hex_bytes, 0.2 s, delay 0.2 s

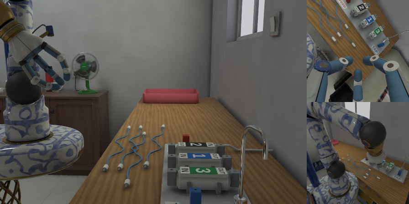R -248 69 724, 63 76 16, 36 -9 -93, 24, tips 0 -20 146, 17 10 146, -17 10 146. Base. Camera 384, 0 17 98, 100 1 0

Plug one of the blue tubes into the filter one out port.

7ED7F69B0B375F252BD5B800800800800800800800800800800800800
